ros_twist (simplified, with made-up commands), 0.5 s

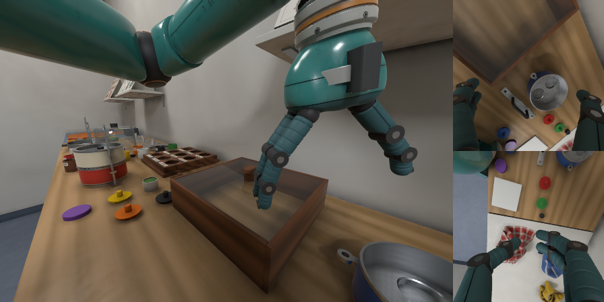R 290 -296 283, -1 0 -100, 97 24 -1, 24, tips 0 -21 145, 12 20 146, -12 20 147. L 379 100 149, 18 -10 -98, 72 -66 20, 126, tips 0 85 139, 12 -84 141, -12 -84 141. Base. Head 46 14. Camera 173 67 230, 68 70 -25, 72 -70 0

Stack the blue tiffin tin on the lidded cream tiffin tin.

right_twist: {linear: {x: 0.000, y: 0.000, z: 0.000}, angular: {x: 0.00, y: 0.00, z: 0.00}}
right_gripper: {position: 0.024}
right_thumb: {thumb_x: 0.000, thumb_y: 0.000, thumb_z: 0.000}
right_index: {index_x: 0.000, index_y: 0.000, index_z: 0.000}
right_middle: {middle_x: 0.000, middle_y: 0.000, middle_z: 0.000}
left_twist: {linear: {x: 0.046, y: -0.170, z: -0.055}, angular: {x: -0.04, y: -0.08, z: -0.03}}
left_gripper: {position: 0.126}
left_thumb: {thumb_x: 0.000, thumb_y: 0.000, thumb_z: 0.000}
left_index: {index_x: 0.000, index_y: 0.000, index_z: 0.000}
left_middle: {middle_x: 0.000, middle_y: 0.000, middle_z: 0.000}
cmd_vel: {linear: {x: 0.000, y: 0.000}, angular: {z: 0.000}}
head: {pan: 0.00, tilt: 0.00}
